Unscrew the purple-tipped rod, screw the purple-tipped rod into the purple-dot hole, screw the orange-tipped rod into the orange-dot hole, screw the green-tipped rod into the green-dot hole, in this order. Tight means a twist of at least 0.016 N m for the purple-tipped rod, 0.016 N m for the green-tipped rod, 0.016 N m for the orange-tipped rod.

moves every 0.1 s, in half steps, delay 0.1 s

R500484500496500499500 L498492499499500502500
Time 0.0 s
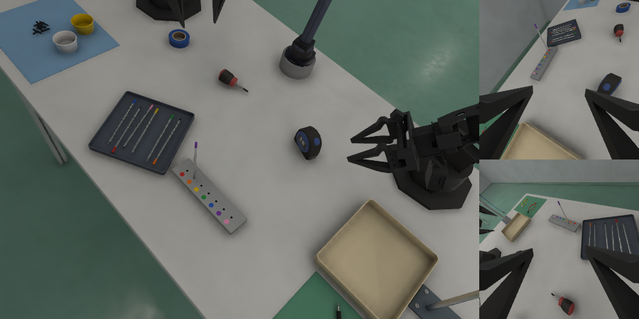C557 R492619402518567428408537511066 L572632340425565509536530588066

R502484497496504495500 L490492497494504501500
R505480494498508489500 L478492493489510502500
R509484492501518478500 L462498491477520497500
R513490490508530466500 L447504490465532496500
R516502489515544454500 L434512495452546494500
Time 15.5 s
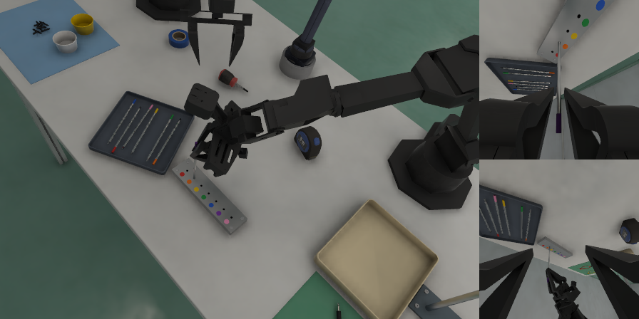C557 R502640396504584446600499507066 L495651344442579522462498408012

L501482508511624506500
L506456505507602510500
L510440500503576512500
L510444497500544510500
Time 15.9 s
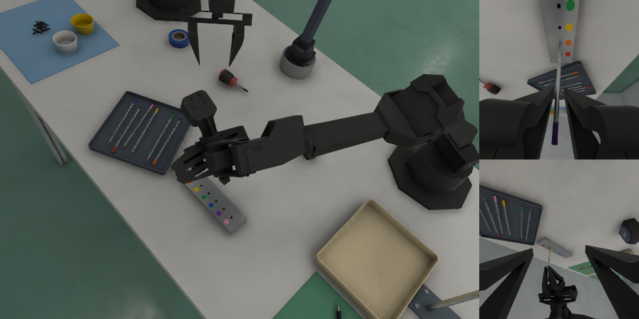C557 R502640396504584446600499507066 L496649345464576554417500445012

L504456498498522509500
L501470498
hold
hold
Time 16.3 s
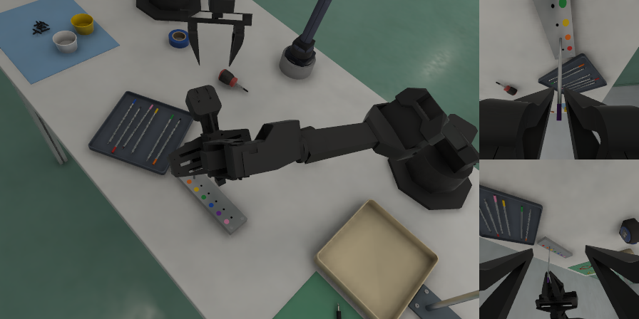C557 R502640396504584446600499507066 L497646345468576556412498452012

L496456502500488507487
L496438505497468510500
L495432504499434512500
L493424502498404513500
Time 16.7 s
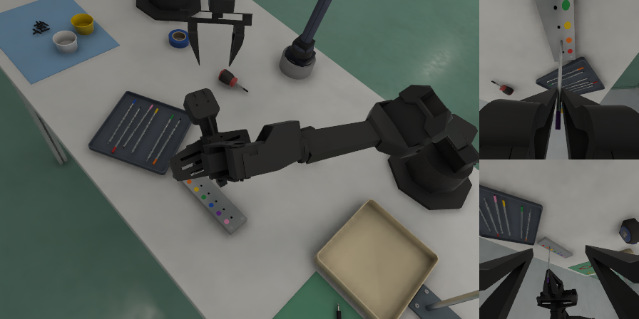C557 R502640396504584446600499507066 L497648344465576554417500445003

L496426499499384514500
L497428498500376517500
L497430498500382517500
L497434498500392517500
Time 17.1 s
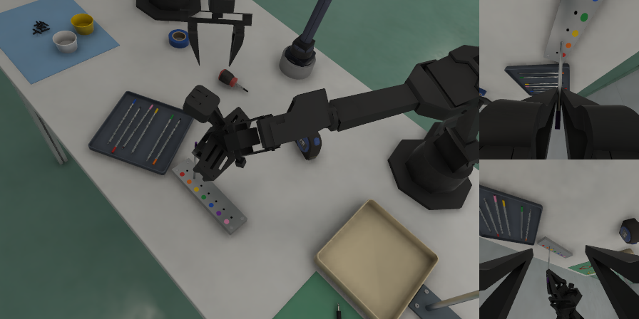C557 R501640396504584446600499507066 L496648343440578518473502404003

L493452500499404514500
L487470500497410510500
L488474499497408508500
L490474497495402506500
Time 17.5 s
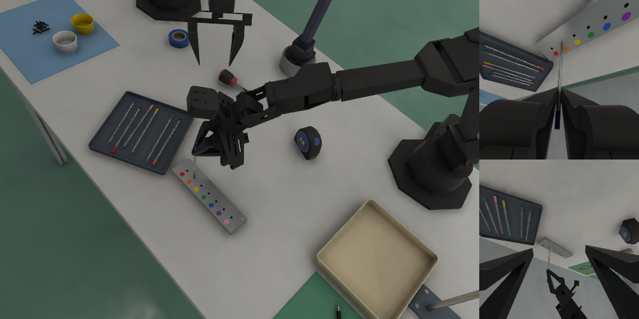C557 R502640396504584446600499507066 L496648343438577489521503402003

L491474496495392506500
L493474492495384506500
L495472494494394508500
L499472494494414508500
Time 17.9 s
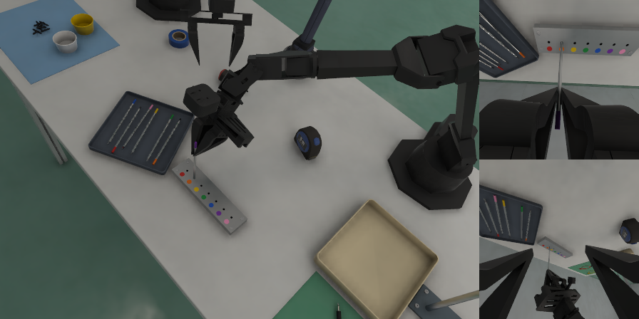C557 R502640396504584446600499507066 L496648342459578452578502437003

L498472496495444506500
hold
hold
hold
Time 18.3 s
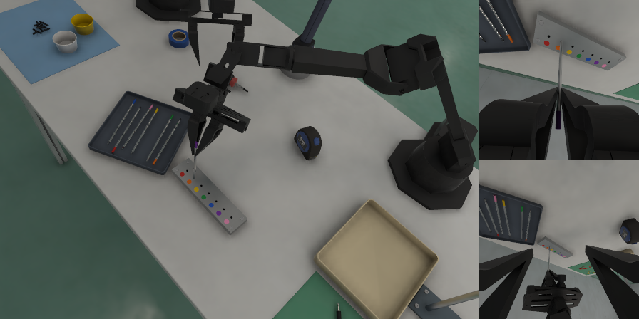C557 R501640396504584446600499507066 L497648342472577443591502458003

L492434494498518513510
L490404493498540519509
L492402494498578519500
L493406500497606518500
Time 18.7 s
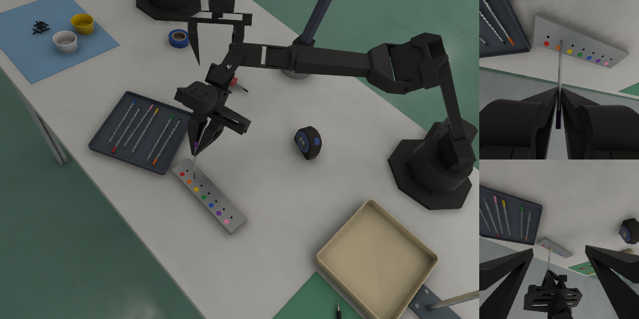C557 R501640396504584446600499507066 L496648342463578449582501443005

L494416501496618519500
L499448504495614514500
L500466503496602512500
L502472501497592510500
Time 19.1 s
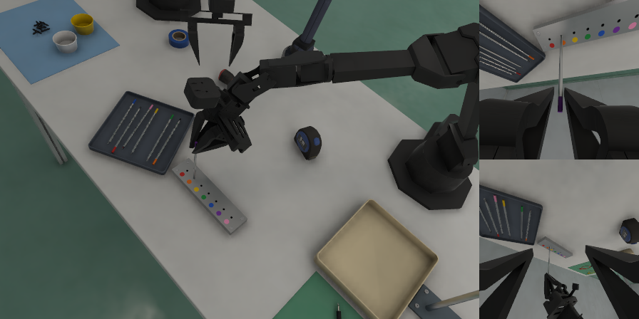C557 R501640396504584446600499507066 L495646343439577480530499404012

L498486499500588507500
L494502501503590502500
L494510505507600500500
L491520508510614497500
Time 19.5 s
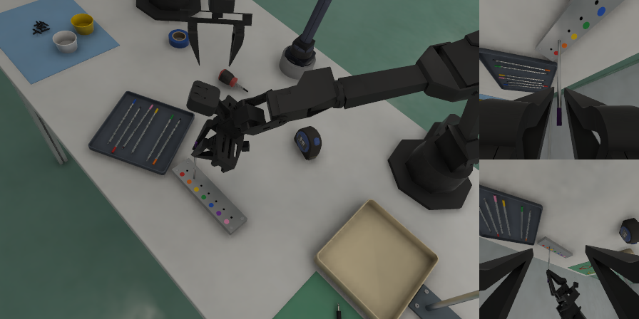C557 R501640396504584446600499507066 L496649343438578512477497403012

L494506511510624500500
L498484509508624506500
L504460505506604509500
L506444502503576512500
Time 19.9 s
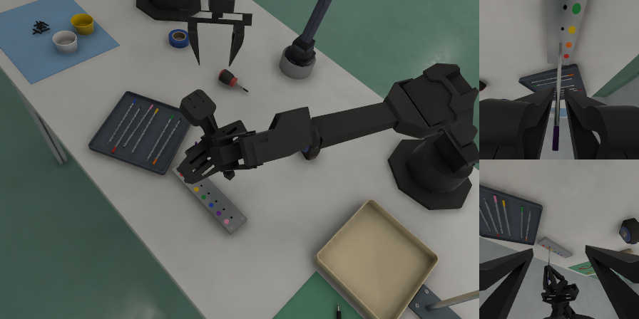C557 R501640396504584446600499507066 L495651345457578546427500432012

L504446501502544511500
hold
hold
L498476499499504504500
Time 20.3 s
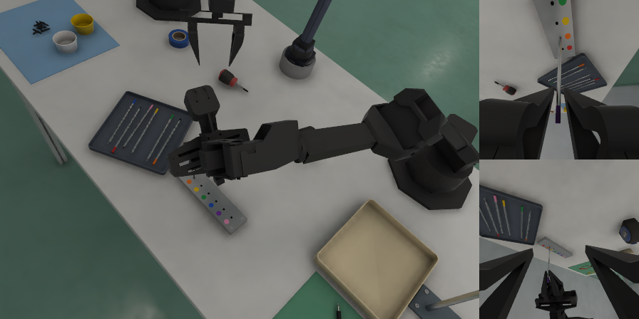C557 R501640396504584446600499507066 L496647345468576557412498452012

hold
L498480499
L498478499499498504487
L497460500498484509500
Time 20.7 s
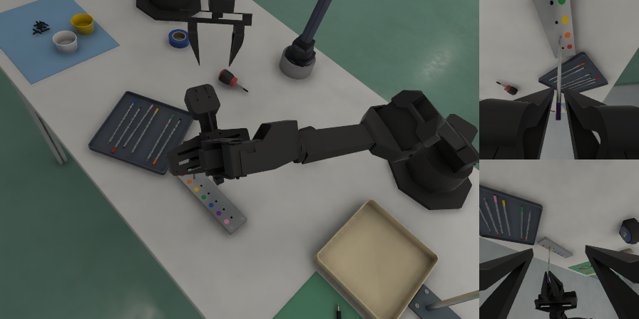C557 R501639396504584446600499507066 L496646345468576557412498453012

L496440502497464510500
L494424501498432513500
L494426498498404513500
L495426496499384514500
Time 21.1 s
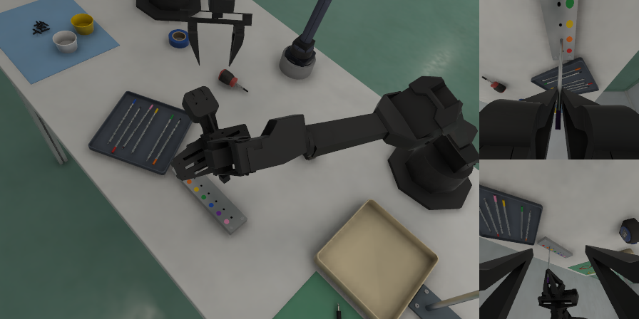C557 R501639396504584446600499507066 L496648345459577549424501435004

L498428493498376516500
L499430494500382517500
L501434496500392517500
L498450496498404513500
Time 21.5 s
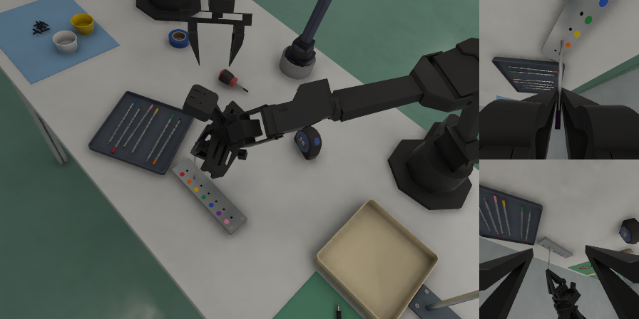C557 R501639396504584446600499507066 L495648343438577513481502402004

L495468496497412508500
L495474496496410505500
L498474496496404505500
L498474496495392504500
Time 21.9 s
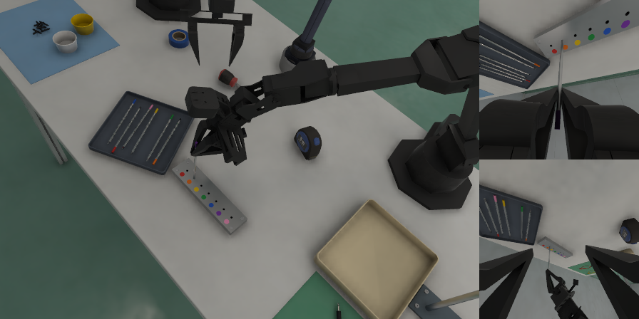C557 R501639396504584446600499507066 L495648342441577477541504409004

L499472494495384504500
L501472496494394505500
L503472500494414505500
L502472501495444506500
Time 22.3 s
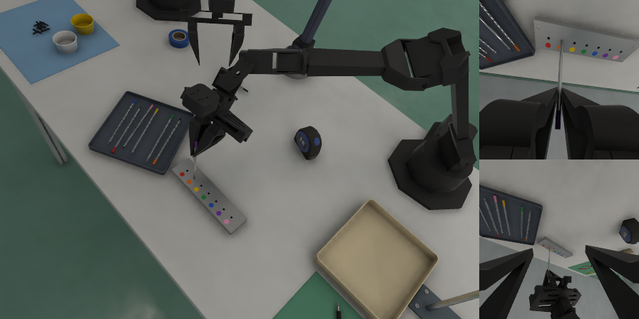C557 R501639396504584446600499507066 L496648341465577447585502447004

hold
hold
L498434503499516512510
L500402503501540516509
